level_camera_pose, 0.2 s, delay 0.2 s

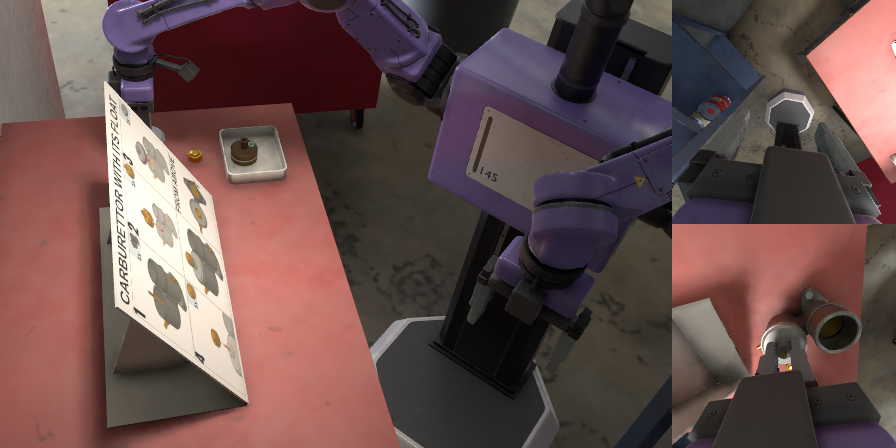R -257 866 1024, 0 100 0, -18 0 98, 21. L 282 700 507, 0 100 0, -80 0 60, 94. Base. Camera 947, 7 72 69, 100 -10 0
R436716506500600500482500598021 L571675377500600500420500560094 B500500500

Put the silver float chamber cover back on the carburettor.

R436717506500600500482500598034 L570675377
